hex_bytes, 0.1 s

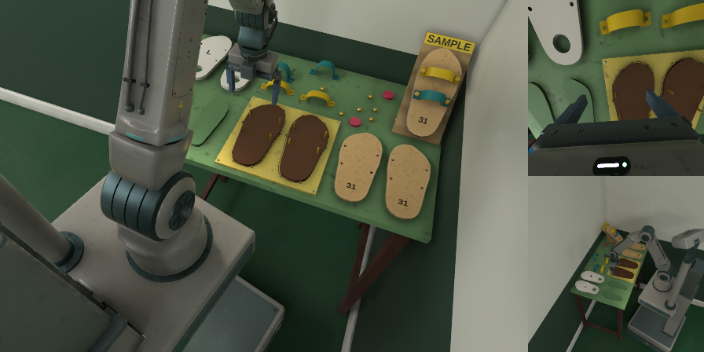R -8 619 699, -1 100 0, 94 0 -35, 108. Base. Camera 700, 3 82 58, 100 -3 0

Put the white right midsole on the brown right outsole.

8FB76C80A800800800044800800800
